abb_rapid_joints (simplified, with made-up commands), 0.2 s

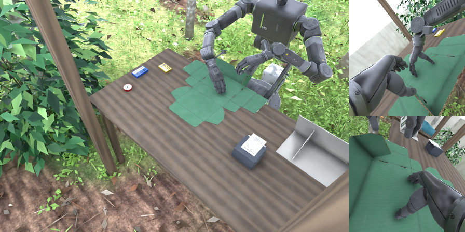R joints 84 13 -67 51 95 -66 -35, 634 -4 816, -12 10 -99, 40 92 5, 96, tips 14 -13 122, 21 106 124, 3 107 125, -13 107 122, -28 103 103. L joints 70 43 -51 118 47 -63 34, 550 89 934, 33 -21 -92, -78 49 -39, 67, tips 16 -6 125, 21 -88 126, 4 -88 125, -12 -88 122, -28 -89 109. Torso joints 186. Base. Camera 1652 581 1898, -46 -44 -77, -69 73 -1
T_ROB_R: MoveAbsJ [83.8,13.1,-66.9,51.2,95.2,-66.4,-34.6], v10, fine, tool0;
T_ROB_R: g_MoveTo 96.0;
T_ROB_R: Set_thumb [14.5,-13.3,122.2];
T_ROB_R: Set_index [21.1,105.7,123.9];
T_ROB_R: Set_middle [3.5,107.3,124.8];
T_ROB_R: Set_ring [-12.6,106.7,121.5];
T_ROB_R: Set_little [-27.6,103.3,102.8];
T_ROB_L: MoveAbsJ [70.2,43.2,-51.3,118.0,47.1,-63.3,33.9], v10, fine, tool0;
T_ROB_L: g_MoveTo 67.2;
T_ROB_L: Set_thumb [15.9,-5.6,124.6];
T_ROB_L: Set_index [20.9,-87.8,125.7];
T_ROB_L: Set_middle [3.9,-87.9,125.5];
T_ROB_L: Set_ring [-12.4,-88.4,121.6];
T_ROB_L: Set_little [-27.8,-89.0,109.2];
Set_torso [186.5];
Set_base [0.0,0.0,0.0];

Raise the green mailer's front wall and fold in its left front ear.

T_ROB_R: MoveAbsJ [81.8,18.3,-67.1,61.8,92.8,-63.0,-26.0], v300, fine, tool0;
T_ROB_R: g_MoveTo 94.7;
T_ROB_R: Set_thumb [13.2,-7.3,123.3];
T_ROB_R: Set_index [21.0,106.0,124.8];
T_ROB_R: Set_middle [3.4,99.1,126.6];
T_ROB_R: Set_ring [-12.5,106.2,121.6];
T_ROB_R: Set_little [-27.8,104.1,102.7];
T_ROB_L: MoveAbsJ [65.8,49.9,-48.7,111.6,57.2,-45.0,18.9], v300, fine, tool0;
T_ROB_L: g_MoveTo 64.1;
T_ROB_L: Set_thumb [14.9,-8.1,124.6];
T_ROB_L: Set_index [20.9,-87.2,125.7];
T_ROB_L: Set_middle [3.8,-86.2,125.5];
T_ROB_L: Set_ring [-12.4,-86.6,121.6];
T_ROB_L: Set_little [-28.0,-89.1,109.0];
Set_base [0.2,-0.1,0.0];
